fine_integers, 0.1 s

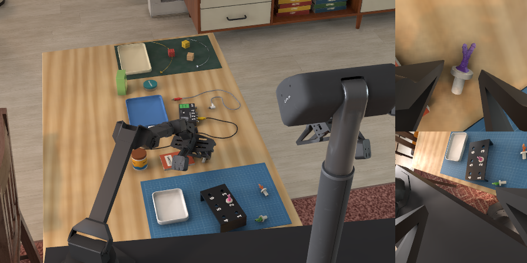R 253 -98 1071, 18 67 -72, 59 -66 -47, 66. L 590 137 747, 23 -41 -88, -53 -81 24, 35. Camera -881 284 2050, 78 -7 -63, -10 -100 -1
25314,-9787,107106,-23391,-6866,-5161,6600,59040,13655,74678,26587,-7163,4860,3468

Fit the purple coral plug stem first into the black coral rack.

25309,-9793,107092,-23407,-6874,-5149,6600,59060,13641,74684,26587,-7163,4860,911
